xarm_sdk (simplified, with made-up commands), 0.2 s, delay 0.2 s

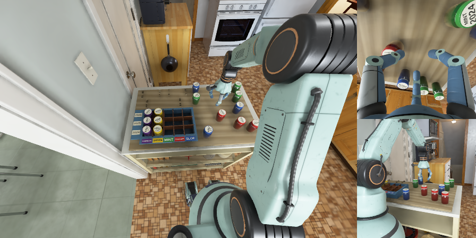R 512 -68 129, 0 1 -100, 96 -27 -1, 58, tips 0 -37 147, 32 18 147, -32 19 146. Base. Head -4 58. Camera 41 205 684, 53 -4 -85, -7 -100 0
arm.set_servo_cartesian([512.0, -68.0, 129.0, -179.6, -0.6, 74.6])
arm.set_gripper_position(345)
arm.move_thumb(0.0, -36.8, 146.7)
arm.move_index(32.1, 18.1, 146.8)
arm.move_middle(-31.8, 18.8, 146.2)
base.move(0.0, 0.0, 0.0)
head.move(-4.1, 58.0)

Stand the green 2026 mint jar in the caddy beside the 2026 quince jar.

arm.set_servo_cartesian([553.9, -163.2, 127.9, -179.9, -0.3, 74.5])
arm.set_gripper_position(347)
arm.move_thumb(0.0, -37.2, 146.7)
arm.move_index(32.5, 18.8, 146.8)
arm.move_middle(-32.0, 18.7, 146.1)
base.move(0.1, 0.0, 0.0)
head.move(-4.2, 57.9)
